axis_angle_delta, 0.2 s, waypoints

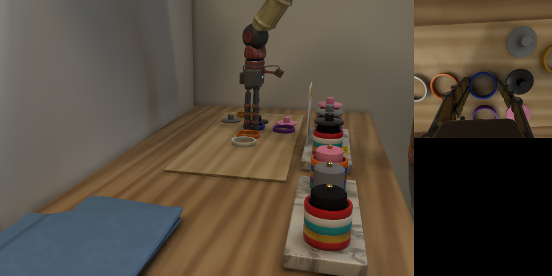R 603 -359 32, 0 0 -100, -10 -99 0, 71. Base. Camera 506 1030 372, 17 -95 -27, -98 -18 -1

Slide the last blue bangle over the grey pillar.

position: 0.1 0.3 2.1; gripper: 6.1
base: 0.0 0.0 0.0
